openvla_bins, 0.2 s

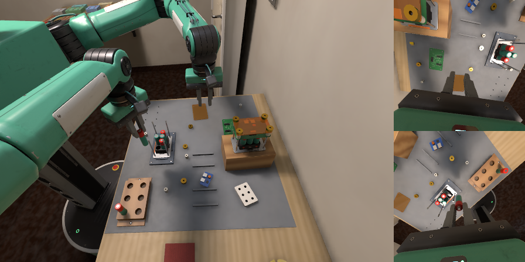R -173 -1 552, 7 66 75, -58 64 -51, 17. L 28 -102 650, 6 66 75, -100 5 3, 23. Base. Camera 592, -7 -66 -75

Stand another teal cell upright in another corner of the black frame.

132 99 152 128 137 139 0 128 128 128 128 128 128 53 128 128 128
